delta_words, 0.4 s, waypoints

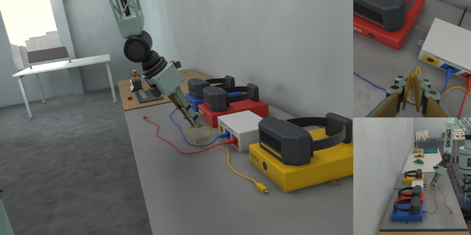R 17 353 1045, 44 88 20, 48 -4 -88, 11. Camera 430, -4 30 95, 99 14 0

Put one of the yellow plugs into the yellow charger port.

R right 35 down 19 near 18 tipaway 4 cw 14 tipright 6 close 11
